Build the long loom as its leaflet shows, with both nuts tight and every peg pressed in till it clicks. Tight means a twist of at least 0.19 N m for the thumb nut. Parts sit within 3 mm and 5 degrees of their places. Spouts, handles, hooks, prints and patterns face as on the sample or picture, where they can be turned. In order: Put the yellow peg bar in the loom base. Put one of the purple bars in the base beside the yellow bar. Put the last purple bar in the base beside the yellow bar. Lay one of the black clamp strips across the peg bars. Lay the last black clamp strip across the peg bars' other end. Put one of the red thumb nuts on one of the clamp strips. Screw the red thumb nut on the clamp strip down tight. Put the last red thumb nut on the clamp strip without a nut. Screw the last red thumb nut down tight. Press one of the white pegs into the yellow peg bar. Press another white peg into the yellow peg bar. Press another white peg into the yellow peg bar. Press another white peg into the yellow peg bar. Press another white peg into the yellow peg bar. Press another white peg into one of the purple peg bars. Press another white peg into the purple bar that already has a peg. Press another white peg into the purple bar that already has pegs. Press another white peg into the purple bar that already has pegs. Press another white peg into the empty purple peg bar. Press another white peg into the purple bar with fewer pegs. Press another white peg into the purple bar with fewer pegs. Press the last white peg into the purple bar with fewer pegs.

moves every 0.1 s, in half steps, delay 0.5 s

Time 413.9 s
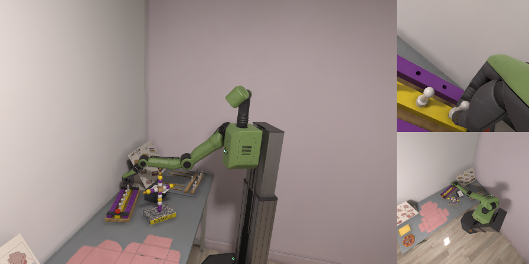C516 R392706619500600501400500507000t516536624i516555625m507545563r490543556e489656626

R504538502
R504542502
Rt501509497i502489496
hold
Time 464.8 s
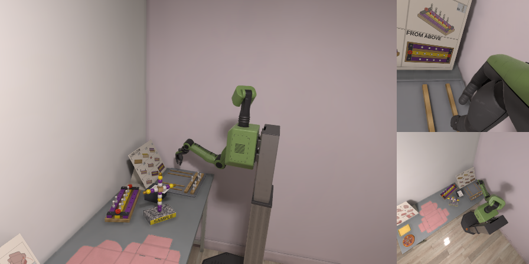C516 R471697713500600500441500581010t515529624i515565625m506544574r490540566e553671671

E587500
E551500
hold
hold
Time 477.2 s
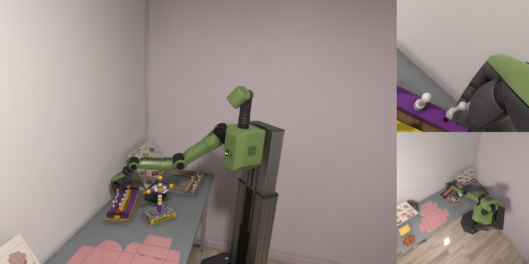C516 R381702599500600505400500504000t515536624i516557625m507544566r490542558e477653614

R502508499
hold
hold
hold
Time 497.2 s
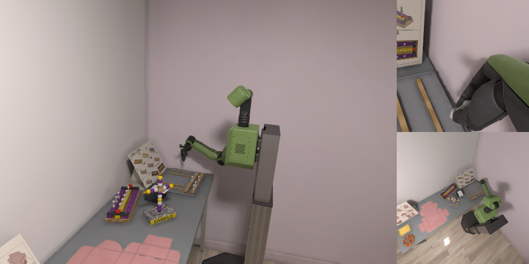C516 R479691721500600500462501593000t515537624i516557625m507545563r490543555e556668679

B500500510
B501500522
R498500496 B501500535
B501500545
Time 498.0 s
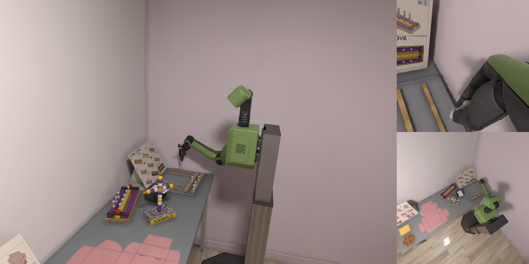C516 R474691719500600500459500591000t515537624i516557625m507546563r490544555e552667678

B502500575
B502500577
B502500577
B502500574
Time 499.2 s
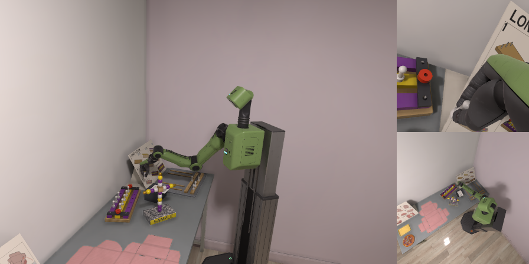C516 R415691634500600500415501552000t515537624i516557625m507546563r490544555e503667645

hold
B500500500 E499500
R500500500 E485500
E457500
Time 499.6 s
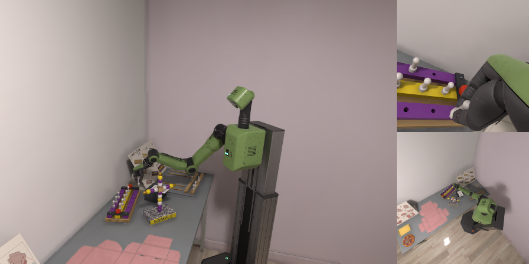C516 R410691614500600500409500542000t515537624i516557625m507546563r490544555e496667636

E423500
E393500
E374500
E371500
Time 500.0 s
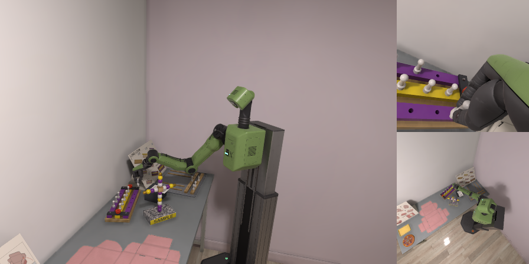C516 R410691613500600500409500541000t515537624i516557625m507546563r490544555e495667635

E384500
E412500
E448500
hold
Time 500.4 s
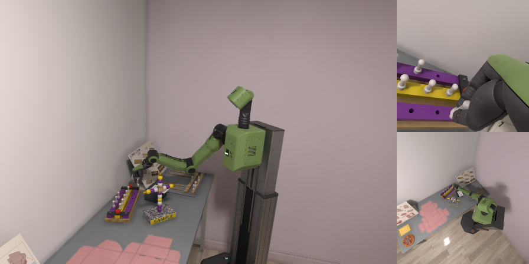C516 R410691613500600500409500541000t515537624i516557625m507546563r490544555e495667635

hold
hold
hold
hold
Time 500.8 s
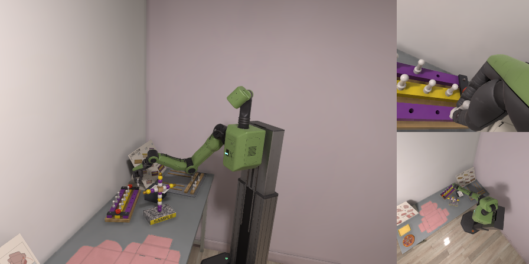C516 R410691613500600500409500541000t515537624i516557625m507546563r490544555e495667635

hold
R487500499500498500500
R470502498500496500500
R447502495501494497500
R427502494501492497500
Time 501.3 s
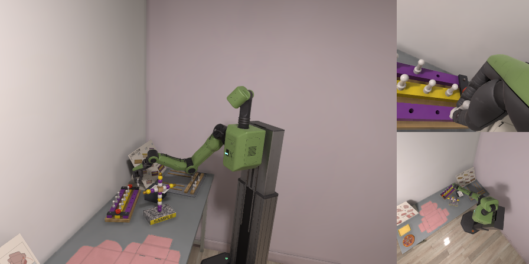C516 R410691613500600500409500541000t515537624i516557625m507546563r490544555e495667635

R413504494500488500500
R409508494499488503500
R421512495499488503500
R441520497499490503500
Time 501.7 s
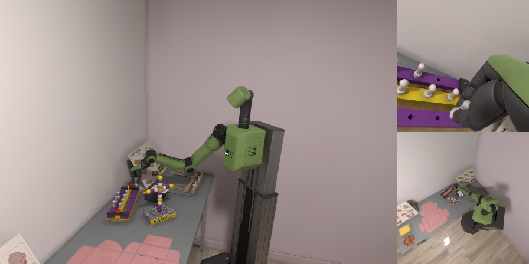C516 R406691613500600500408500539000t515537624i516557625m507546563r490544555e494666634

R466532498499492503500
R486540500499494503500
R497540502
R499532503
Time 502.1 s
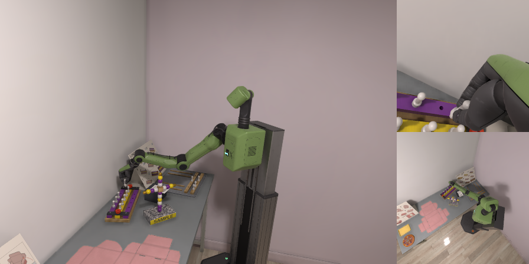C516 R387693611501600500405501532000t515538624i516557625m507546562r490544555e482658625

R500518500500498500500
hold
Rt503511496
hold
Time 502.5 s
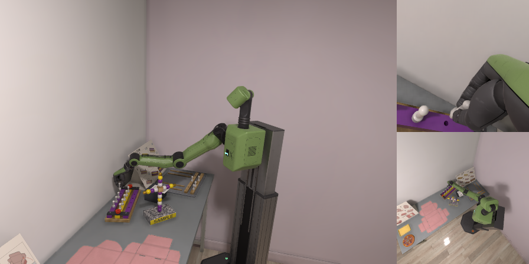C516 R380700611501600500403501526000t515538624i516557625m507546562r490544555e477652620

R501502502
R505504504
R508508505500502500500
R505506504
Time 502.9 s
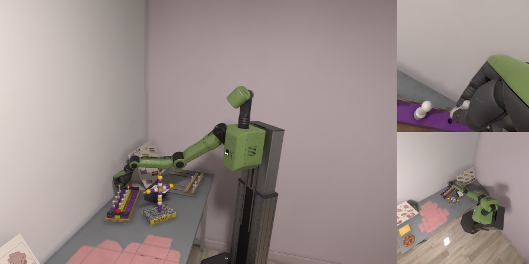C516 R380703611501600500403501525000t515538624i516557625m507546562r490544555e477652620

hold
R501506502
R500512500
R502510499
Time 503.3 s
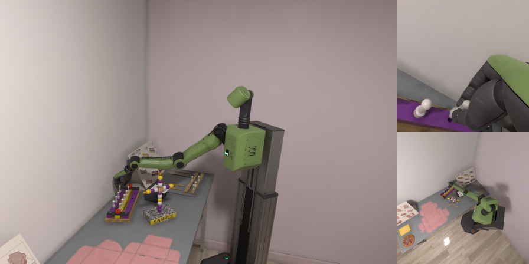C516 R381704611500600500403500526000t517538624i516557625m507546562r490544555e477653620

hold
hold
R500500500t500511496
R500502500
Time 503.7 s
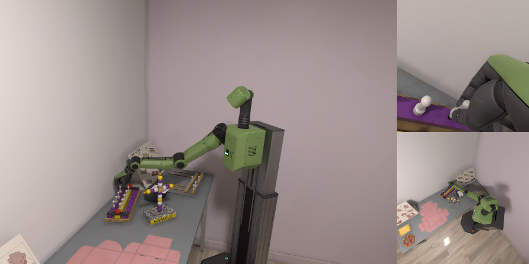C516 R381705612500600500403500526000t517538624i516557625m507546562r490544555e478653621

R500506500
R502510499500498500500
R503516501
R504524502
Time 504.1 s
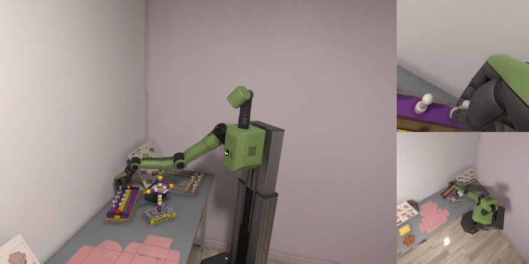C516 R382706612500600500403501526000t517538624i516557625m507546562r490544555e478654620

R502530503500498500500
R504536502
R507542503501498497500t502510497
R506546506t501510497
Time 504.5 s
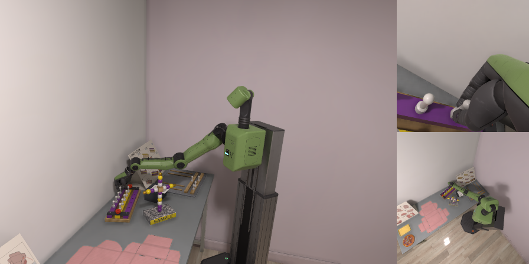C516 R381707612500600500403500525000t516538624i516557625m507546562r490544555e478653620

R505546508
hold
hold
R505522504
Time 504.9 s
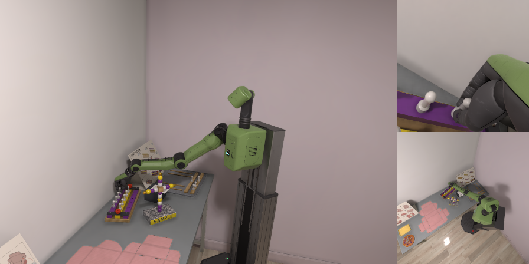C516 R381709612498600499403498524000t516538623i516557625m507546562r490544555e478653620

R504504502501502494500t500509498i501493498
R501498502t500503499i500497499
R503494501499502498500t500499500i500500499
R503494501t500498500i500502500
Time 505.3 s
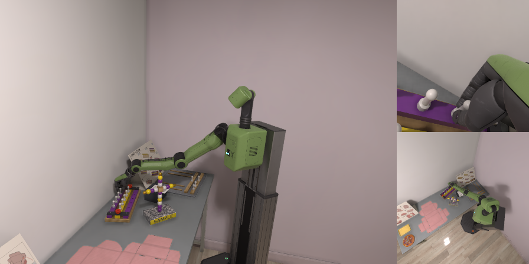C516 R381710612497600499403498524000t516537624i516555625m507546562r490544555e477653620

Rt500496500i500502500
R500496500500500500500t500495500i500503500
Rt500497500
Rt500498500m500500501r500499501
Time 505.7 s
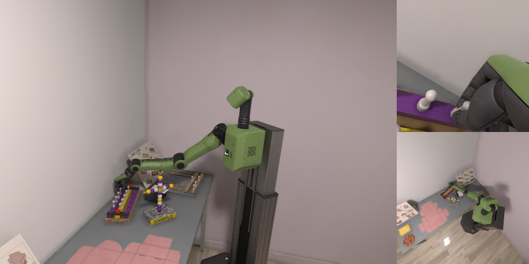C516 R381709612500600500403500525000t515536624i516556625m507546562r490544555e478654620

R500494500t500499500i499502500m500499505r500498505
R500480500500502500500t500498500i499503500m500498507
R500468500500504500500m500497506r500499505
R500462500500504500500m499499505r500499505
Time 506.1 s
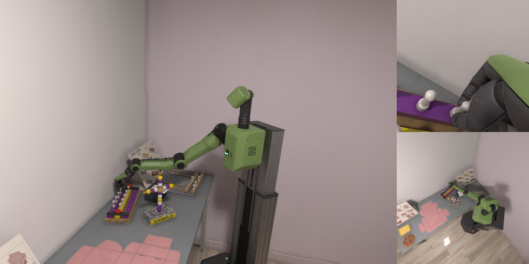C516 R382708612500600500403500525006t515532624i516560625m507546562r490544555e478654620

R507462500500504500500m499500505r500499505
R524468501502506499500m500501504r500499504
R549478502501508497500m500500502
R575488502501510497500m500501501
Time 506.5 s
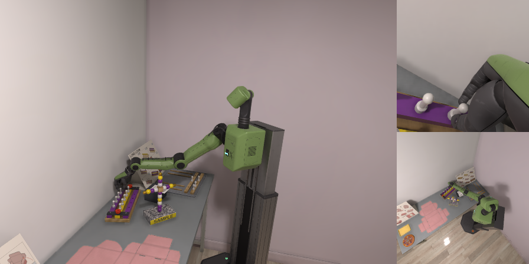C516 R382706612500600500403500526007t515531624i515563625m507544567r490542559e478654621

R591494502502510499500
R594496502500508500500
R579498502500508500500m500500501
R557500500
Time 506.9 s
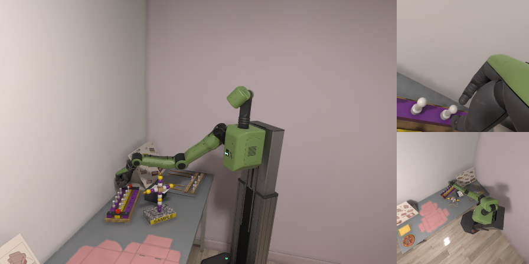C516 R385698612500600500405500530009t515530624i515564625m506543573r490540565e479655623

R532502499500502500500
R513502499
hold
hold
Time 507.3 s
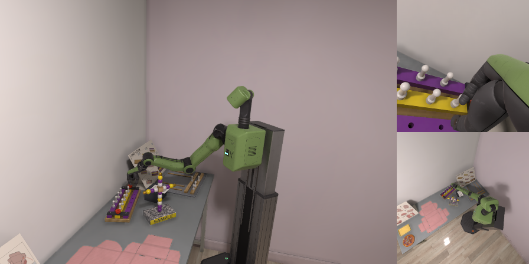C516 R404696613500600500407500537009t515530624i515564625m506544574r490540566e492666632

hold
B499500492
B497500478
R501500502500502500500 B495500461
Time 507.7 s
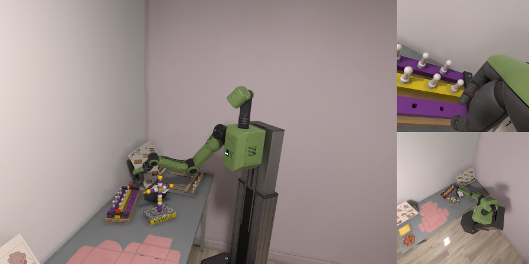C516 R410696613500600500408500538009t515530624i515564625m506543574r490540566e498669636

B494500447
R502500503 B493500437
B492501433
B492501433
B493500440
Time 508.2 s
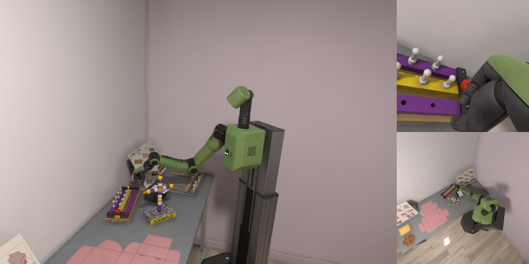C516 R412696620500600500409500542009t515530624i515564625m506543574r490540566e499669638

B494500449
B495500462
B497500477
R498500499
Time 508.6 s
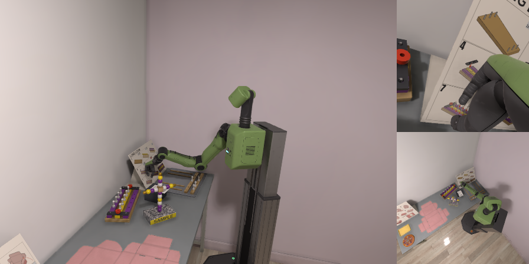C516 R425696653500600500419500559009t515530624i515564625m506543574r490540566e513669653

R498500496
hold
R500498500500500500500
hold
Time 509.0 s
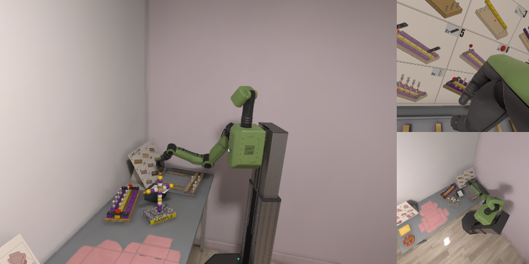C516 R439696675500600500429500570009t515530624i515564625m506543574r490540566e527669663

hold
hold
E505500
E527500
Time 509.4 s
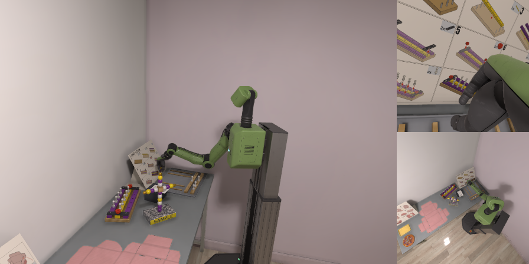C516 R439696675500600500429500570009t515530624i515564625m506543574r490540566e529669664

E557500
E582500
E590500
E574500
hold
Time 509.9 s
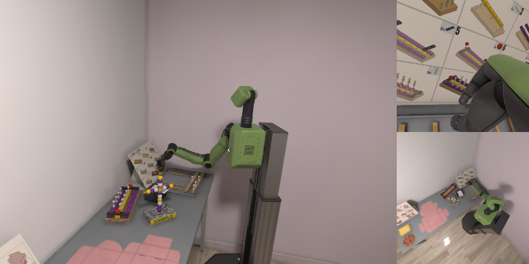C516 R439696675500600500429500570009t515530624i515564625m506543574r490540566e528669664

hold
hold
hold
hold
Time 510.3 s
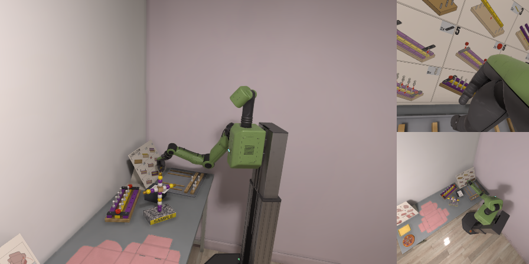C516 R439696675500600500429500570009t515530624i515564625m506543574r490540566e528669664

hold
hold
R514500497
R532502492501500502500
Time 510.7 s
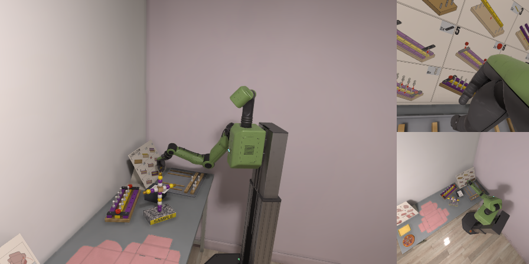C516 R439696676500600500429500570009t515530624i515564625m506543574r490540566e528669664

R554504487502500504500
R574506485505498504500
R592508480506494506500
R603510476504492507500
R606512477503492505500
R606512477502488504500
